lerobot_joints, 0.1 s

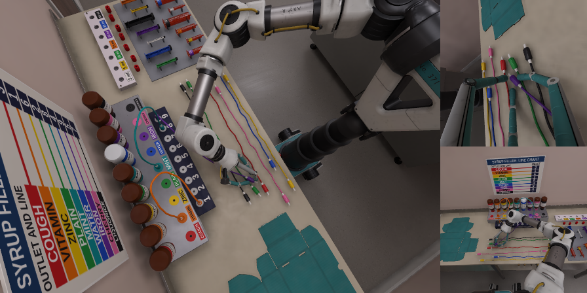R joints 67 40 -90 81 -60 74 -99, 436 -16 16, -43 55 -72, 45 -56 -70, 28, tips 0 -21 199, 18 5 198, -19 8 199. Torso joints 392. Base. Camera 624 -16 784, -18 -20 -96, -88 48 7
{"j1.pos": 67.5, "j2.pos": 40.1, "j3.pos": -89.8, "j4.pos": 81.3, "j5.pos": -60.0, "j6.pos": 73.7, "j7.pos": -98.8, "grip.pos": 16, "thumb_x.pos": 0.0, "thumb_y.pos": -21.4, "thumb_z.pos": 199.5, "index_x.pos": 18.3, "index_y.pos": 5.1, "index_z.pos": 198.3, "middle_x.pos": -19.1, "middle_y.pos": 8.2, "middle_z.pos": 198.9, "t1.pos": 392.2, "forward.pos": 0.0, "left.pos": 0.0, "turn_left.pos": 0.0}

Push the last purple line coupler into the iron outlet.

{"j1.pos": 67.3, "j2.pos": 39.9, "j3.pos": -89.9, "j4.pos": 80.8, "j5.pos": -60.2, "j6.pos": 73.8, "j7.pos": -98.9, "grip.pos": 14, "thumb_x.pos": 0.0, "thumb_y.pos": -17.4, "thumb_z.pos": 199.5, "index_x.pos": 14.3, "index_y.pos": 10.6, "index_z.pos": 199.8, "middle_x.pos": -15.0, "middle_y.pos": 9.2, "middle_z.pos": 199.5, "t1.pos": 392.0, "forward.pos": 0.0, "left.pos": 0.0, "turn_left.pos": 0.0}
